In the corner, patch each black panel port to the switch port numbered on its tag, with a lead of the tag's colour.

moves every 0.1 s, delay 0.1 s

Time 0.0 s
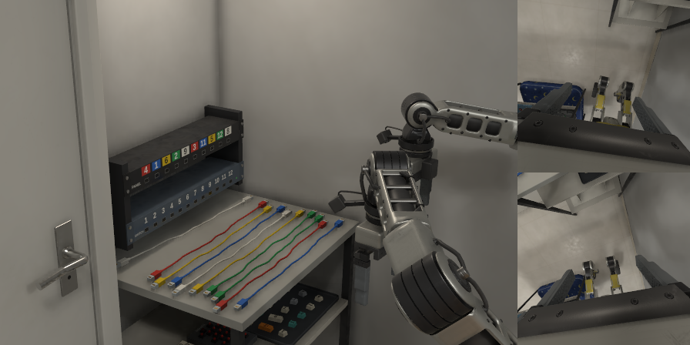C521 R582658601500600500563500578110e652620598 L556662531500600500562500578110e560622460

hold
R500498500 L500498500
R500492500e500492500 L500492500e500492500
R500484500e500483500 L500484500e500483500
R500477500e500478500 L500477500e500478500
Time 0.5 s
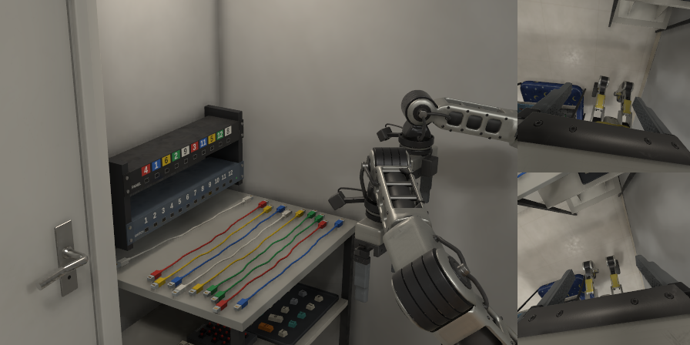C521 R582656601500600500563500578110e652619598 L556660531500600500562500578110e560621460

R500473500e499478499 L500473500e501477501
R500475500e499478499 L500475500e501478501
R500478500e500479499 L501478500e500479500
R500480500e500479500 L500480500e500480500
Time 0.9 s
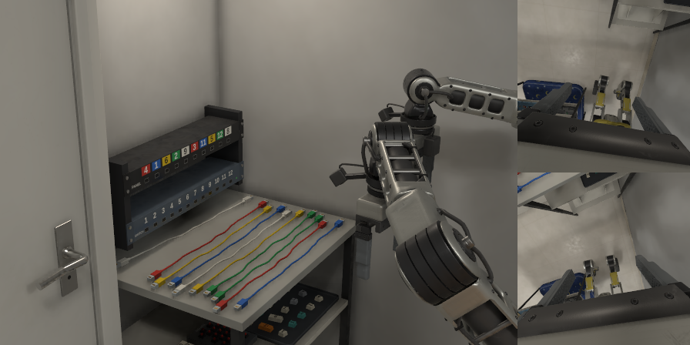C521 R582645601500600500563500578110e652610597 L556649531500600500563500578110e560611460

R500480500e500479500 L500480500e500479500
R500480500e500479500 L500480500e500479500
R500480500e500479501 L500480500e500479500
R500482500e501479501 L500482500e499480499
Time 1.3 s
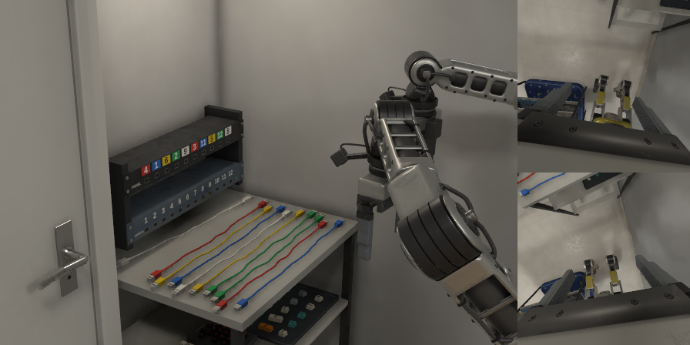C521 R582636601500600500563500578110e652601597 L556640531500600500563500578110e560602460

R500488500e501482502 L500488500e498483499
hold
hold
hold
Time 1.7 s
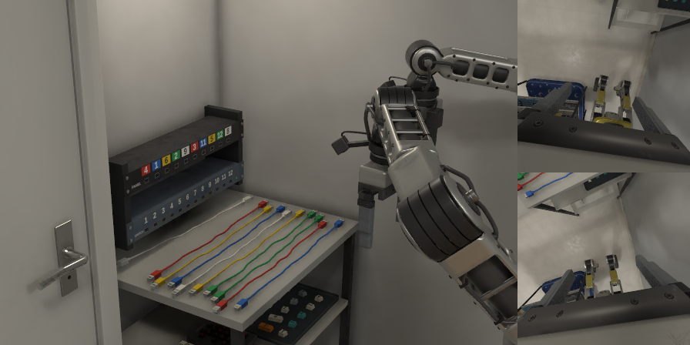C521 R582632601500600500563500578110e653594598 L557636531500600500563500578110e560595460

hold
hold
B501500503
B504500511
B509500522
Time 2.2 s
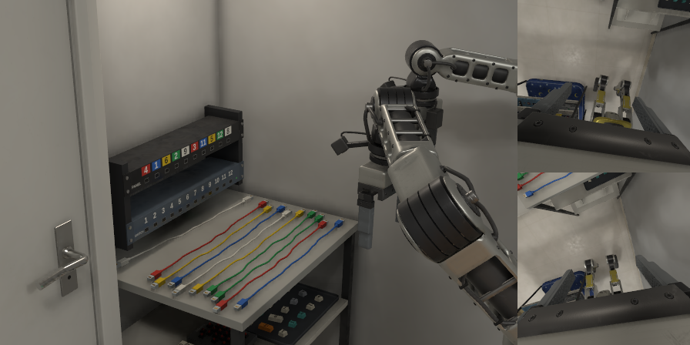C521 R582632601500600500563500578110e652594598 L556636531500600500562500578110e560596460

R498500500 B513500533
R498500500 B517501542
L499500499 B520501551
B523501559
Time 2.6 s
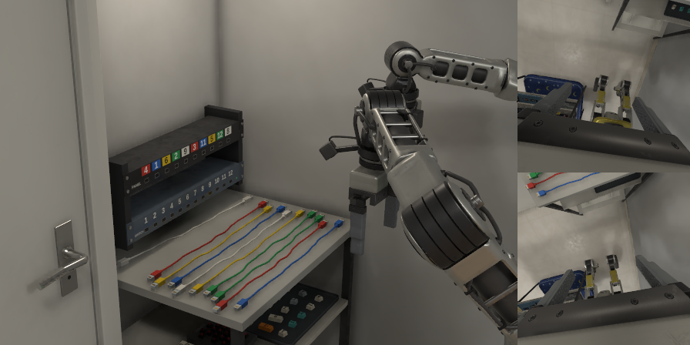C521 R572632598500600500557500582110e640594600 L552636526500600500557500582110e560596455

R499500499 B526501566
B528502571
L500500499 B530502576
L500500499 B531503579
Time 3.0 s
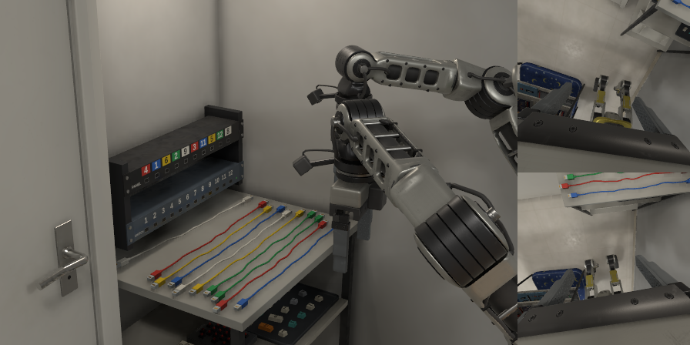C521 R545632585500600500539500592110e613594601 L540636511500600500538500592110e563596444

B532503581
B532502581
B531502580
B530502578
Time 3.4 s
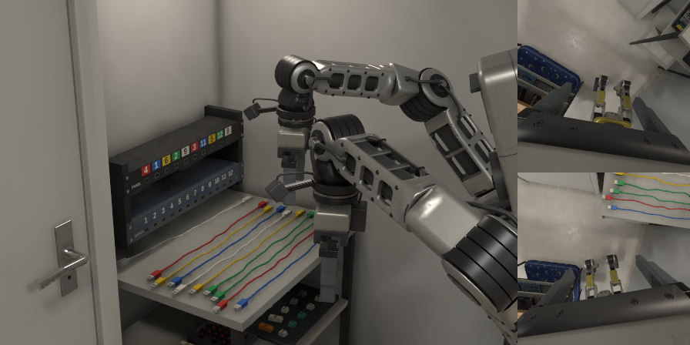C521 R517632564500600500516500599110e580594596 L530636490500600500515500599110e569596431

B529502574
B527502569
B524502563
B521501555
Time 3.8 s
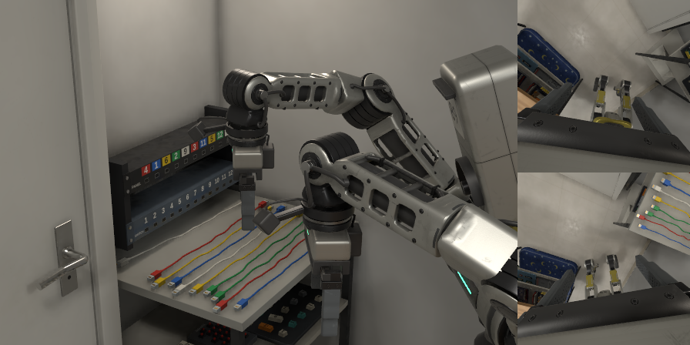C521 R497632539500600500493500600110e551594584 L526636470500600500493500600110e577596420

B518501547
B515500537
R500500501 L500500501 B511500528
B507500517
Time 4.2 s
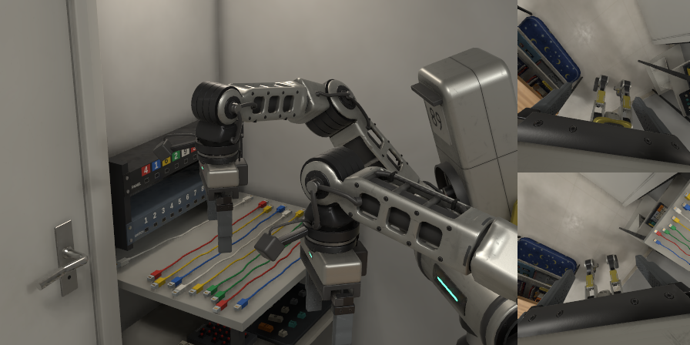C521 R488632521500600500479500598110e534594573 L526636456500600500479500598110e584596415

R501500502
B503500496
B506500485
B510500474
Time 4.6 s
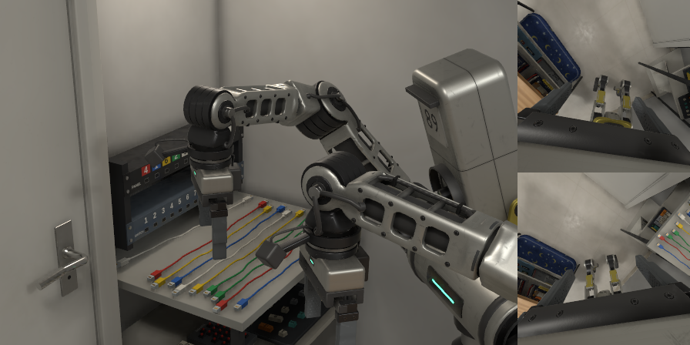C521 R486632517500600500476500597110e531594571 L526636454500600500476500597110e584596414

R498500501 L498500501 B514500464
B519499455
L499500501 B523499447
R499501501 B525498439
